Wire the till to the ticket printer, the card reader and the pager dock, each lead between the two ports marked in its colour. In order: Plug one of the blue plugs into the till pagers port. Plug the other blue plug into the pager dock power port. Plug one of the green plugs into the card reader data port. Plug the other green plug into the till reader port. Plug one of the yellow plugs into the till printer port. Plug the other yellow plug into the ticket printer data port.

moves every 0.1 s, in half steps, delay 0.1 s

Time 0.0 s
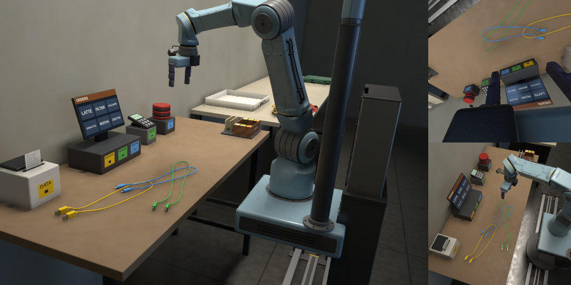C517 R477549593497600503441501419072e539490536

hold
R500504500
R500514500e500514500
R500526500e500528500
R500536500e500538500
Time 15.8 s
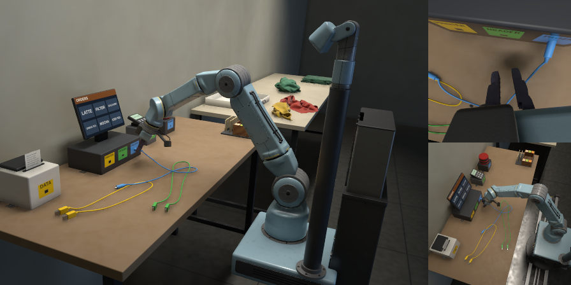C517 R431621606456590499496500600020e519540572

R490510382500442500500e499498488
R490512384498444498500e491504487
R490514390498448498500
R491518400500452500500
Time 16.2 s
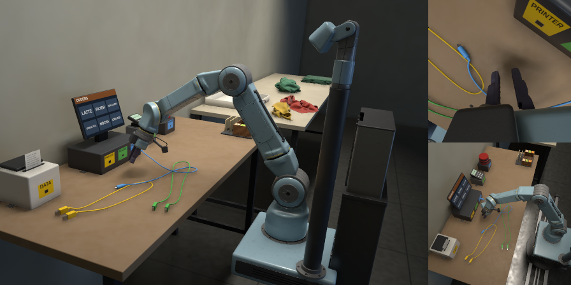C517 R429623583460590482459500591020e518540570

R495520418500462500500
R497520436498472500500
R500516458498482500500
R499510476500490500500
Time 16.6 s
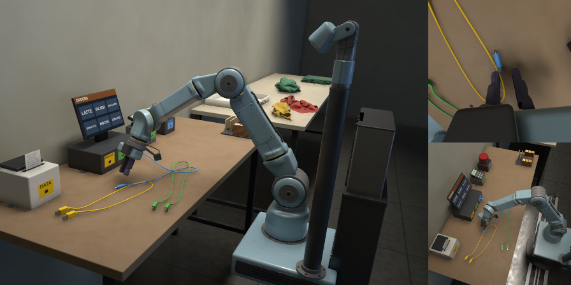C517 R428628563468590470432500574020e514542568

R499504490
hold
hold
hold
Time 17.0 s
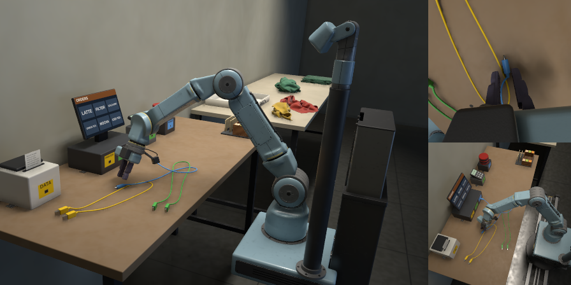C517 R428629561469590470430500572020e514543568

R498510500
R494522499
R494530499
R494532501500498500500
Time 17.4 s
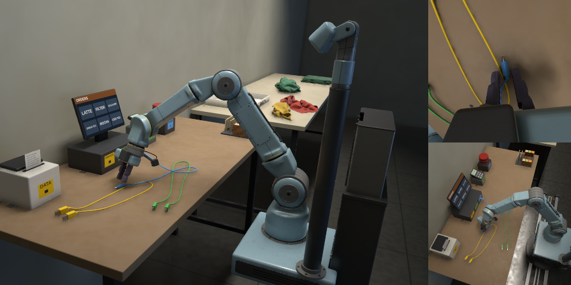C517 R427633561469590470430500572020e512544569

R492524505
R489512509
R487504513
R489506513
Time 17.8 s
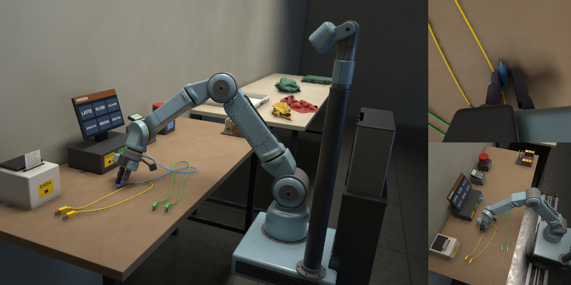C517 R425636562469590469430500571020e509546570

R495506507
R496506502
hold
hold
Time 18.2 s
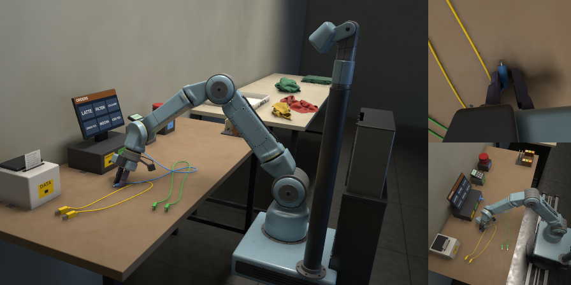C517 R424637564469590469430500571019e508548571

R500502500500500500481
hold
hold
hold
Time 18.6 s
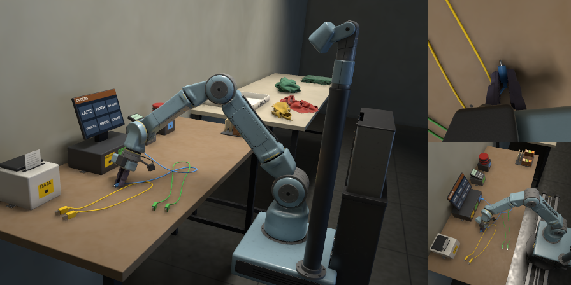C517 R423637564469590470430500571012e508548571

hold
hold
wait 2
R502496500
R500486500
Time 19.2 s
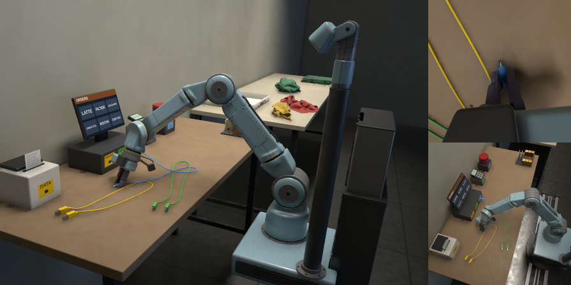C517 R424637564469590469430500571011e508548571

R500468500
R500454500
R500444500
R500442498
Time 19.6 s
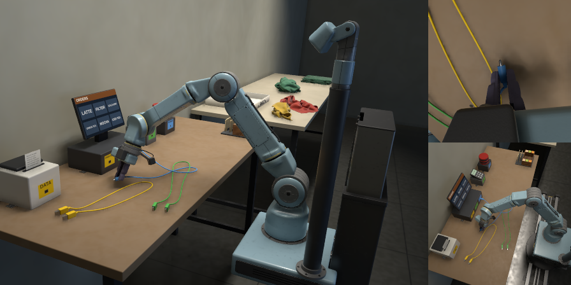C517 R424628564469590469430500571011e511545570

R500456498
R500472500
R500488500
hold
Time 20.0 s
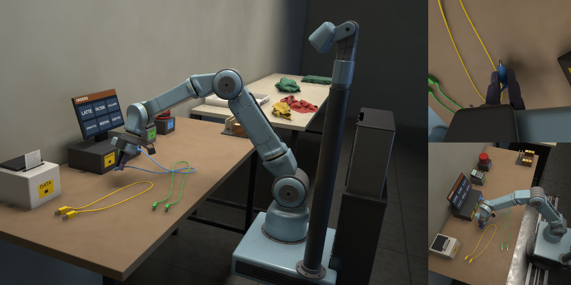C517 R424621564469590469430500571011e513543569

hold
hold
B500497500
B500488500
B500476500
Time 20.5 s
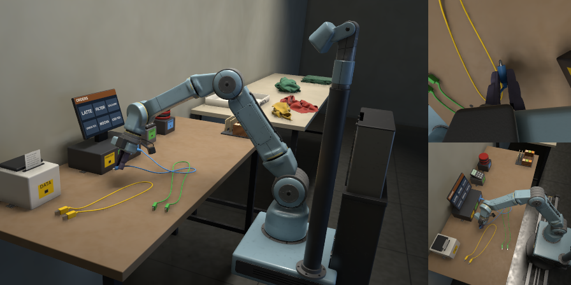C517 R424621565469590469430500571011e514543570

B500464501
B500454501
B500446501
B500442501
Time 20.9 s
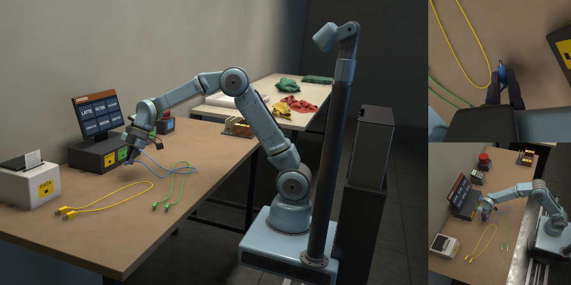C517 R432621583469590469430500571011e522543588

B500439501
B500440501
B500443501
B500450501
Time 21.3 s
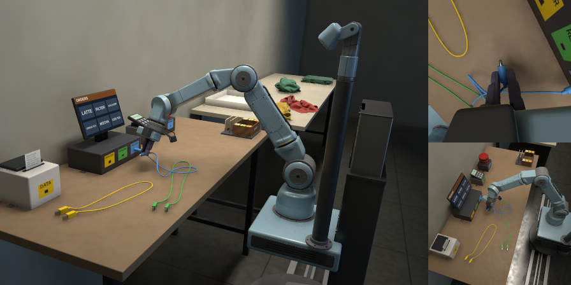C517 R442621607469590469429500571011e532543612

B500459501
B500468500
B500480500
hold
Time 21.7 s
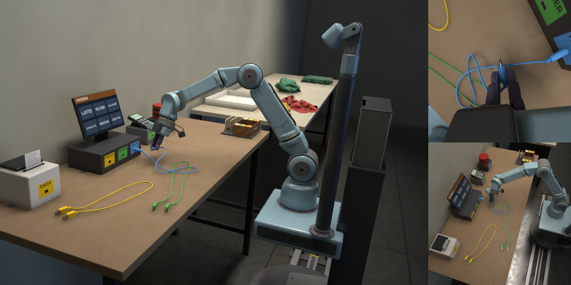C517 R448621621469590469429500571011e538543626

hold
hold
hold
hold
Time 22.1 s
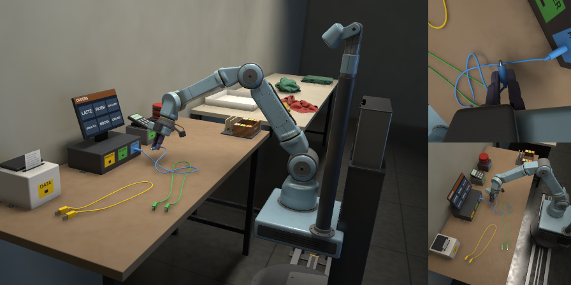C517 R448621620469590469429500571011e538543625

R503500512500504500500
R507500527500508500500
R511498549500516500500
R516496571500522500500
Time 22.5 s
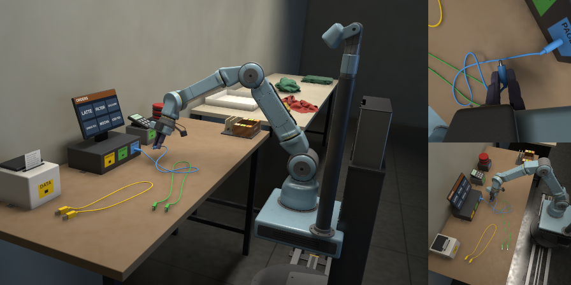C517 R449621626467590471434500575011e539542627

R520496590500528500500
R521498604500532500500
R524500610500534500500
R526500612500534500500
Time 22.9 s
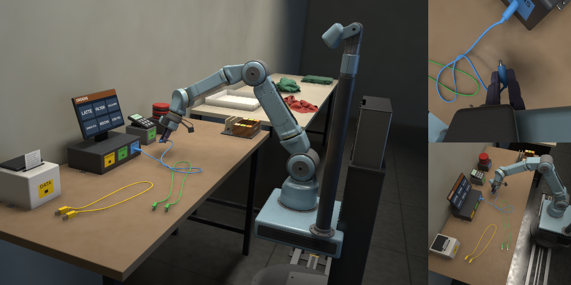C517 R454620648461590480453500588011e543541632

R526502612500536502500
R524502612500536502500
R524504612500534500500
R524506612500534500500
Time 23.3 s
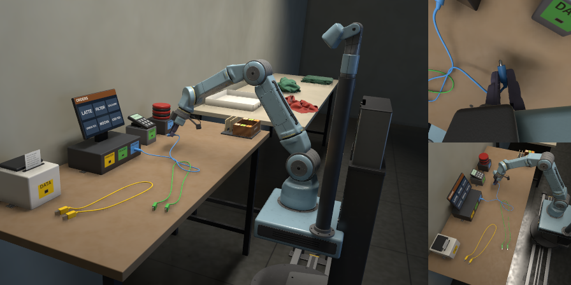C517 R460621673456589491479500598011e545542639

R526508610500534500500
R526508610500534500500
R526512608500534502500e489520527
R524516608500534502500e485524528
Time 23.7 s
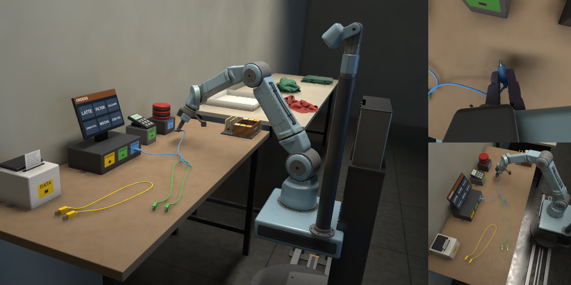C517 R466623697455589502505500600011e544545646

R521520604502534500500e483528534
R519524601502532500500
R509524588500528500500
R498522577500524500500
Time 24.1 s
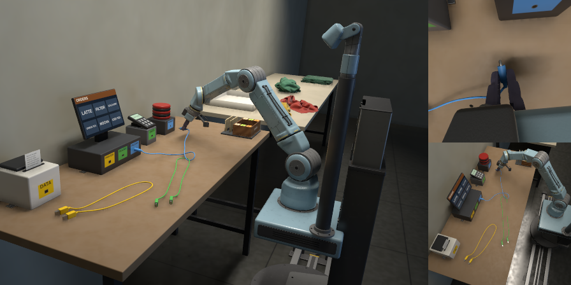C517 R470627717456589512526500597011e542550652

R488520556500518500500
R484518540502512502500
R485512526502508502500
R490506515500504500500
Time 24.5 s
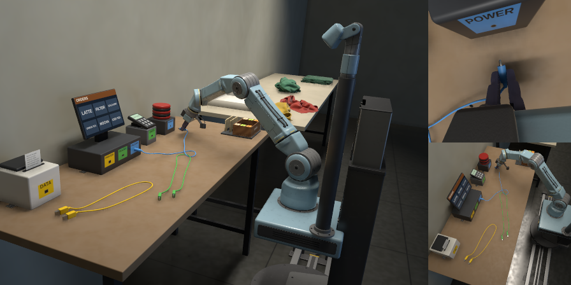C517 R467631728457589518538500593011e537558658

R494502505
hold
R500500500
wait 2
R494498501
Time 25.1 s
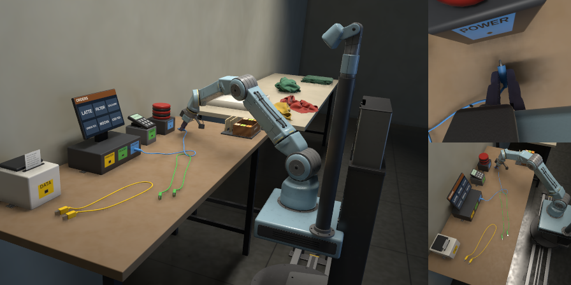C517 R466632729458589518539500592011e535561659

R488494501500502500500
R480492502
R474490505
R472492505
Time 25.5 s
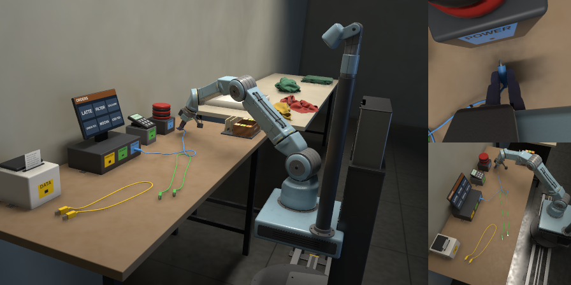C517 R463630730458589518540500592011e533563659

R476492505
R479496506
R483500508
R485500508
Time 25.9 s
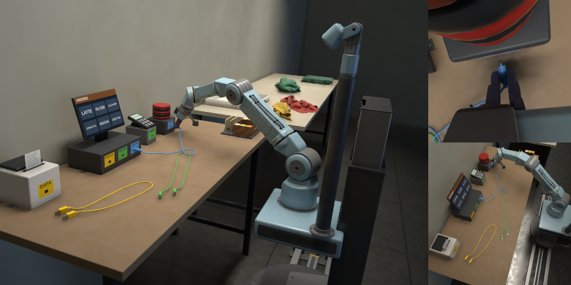C517 R458629731458589518540500592011e530566660

R487500507
R488500505
R488500505
hold
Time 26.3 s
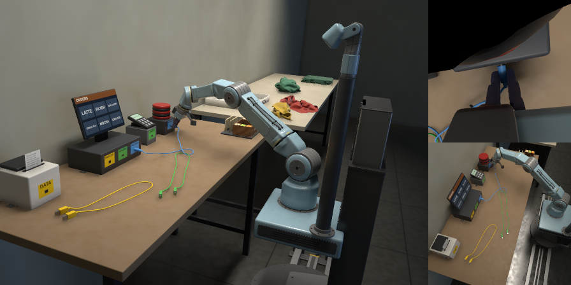C517 R456629732459589518540500592011e529570662

R490502503
hold
hold
R486500505
R481500508
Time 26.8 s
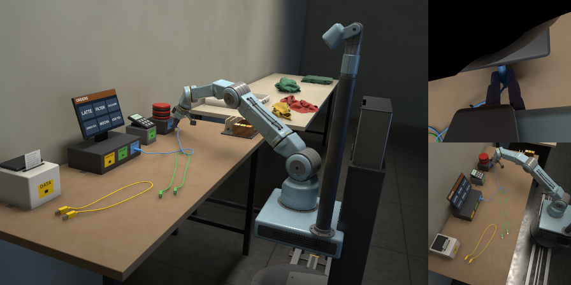C517 R456629732459589518540500592011e528570662

R477500510
R479500510
hold
hold
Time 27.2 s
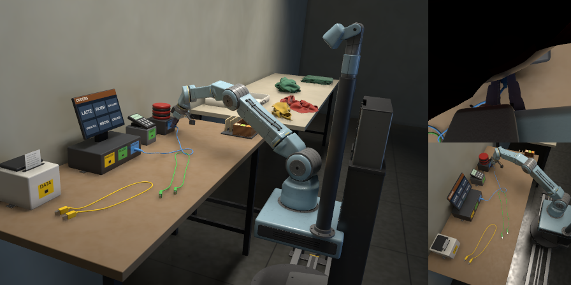C517 R455629732460590517540501592011e527572663

R490500505
R498500502504500504517
R500500500
hold
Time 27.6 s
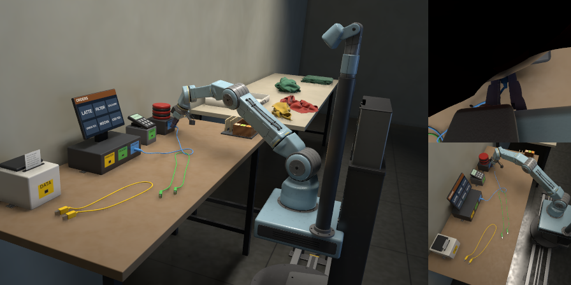C517 R454629732459589518540500592022e528571662

R502500502
R502500502500500502500
hold
hold
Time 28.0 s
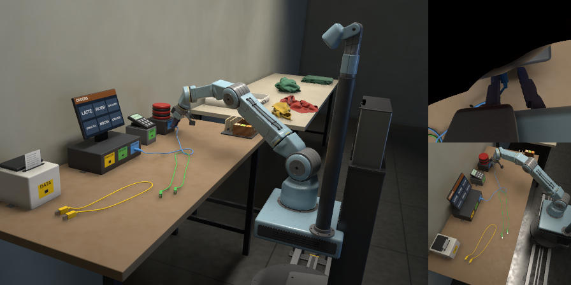C517 R455629732458589518540500592028e528570662

R504494500
R510488495
R514480482500496500500
R516476464498490500491
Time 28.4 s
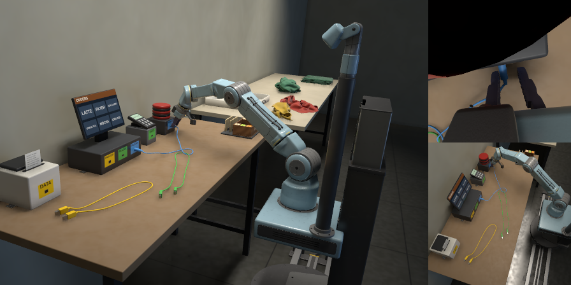C517 R456626731458589518539500592028e530567661

R516476440498482498500
R518478420496476498500
R518484400494468499500
R516488390494462499500
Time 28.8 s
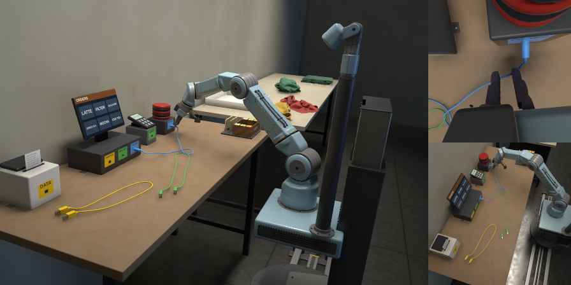C517 R460622714456589507522503598019e537555653

R514490382494460499500e530452459
R516490382494460499500
R514490382494460497500
R514492386494462497500
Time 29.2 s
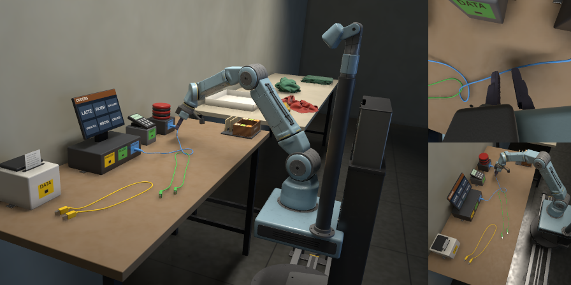C517 R463620688457590490492507599019e544545645

R512496384493462495500
R512498384495460494500
R510500386496460496500
R510502384496460496500
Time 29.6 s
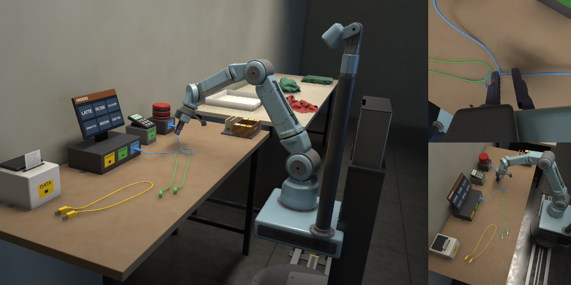C517 R466619665464591477467511594019e547541639

R508504385495460494500
R508504383495460492500
R508504383495460494500
R508504389497462494500
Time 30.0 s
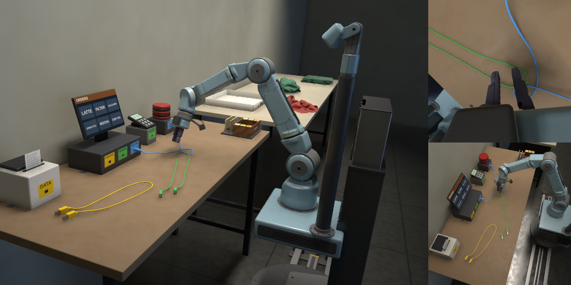C517 R467620636479591464438516577019e548538632

R508504387497462494500
R508504385497460494500
R510504386497460494500
R510504388497462492500e476508462
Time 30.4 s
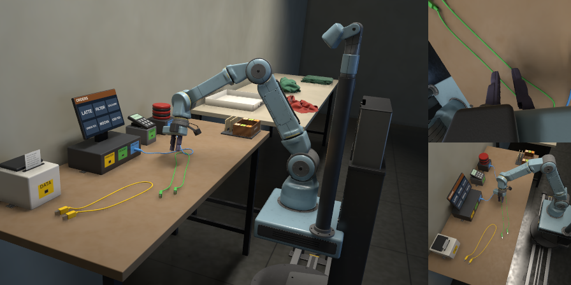C517 R469621614493591459420519557019e545538627

R510504386499460494500
R508504389499460494500
R509502390499462494500
R509504390501462494500
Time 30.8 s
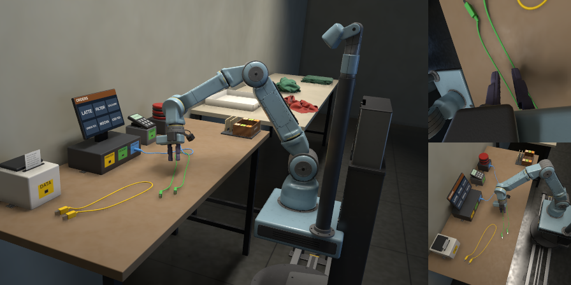C517 R471622590510591459408524531019e540541619

R509508396501464494500
R506514405499468494500
R506518423500474496500
R506518441500482498500
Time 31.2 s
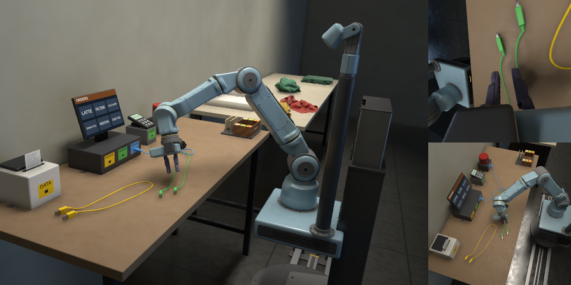C517 R473625565525590465404529504019e530547609

R504514461500488500500
R502510478500494500500
R501504490500498500500
hold
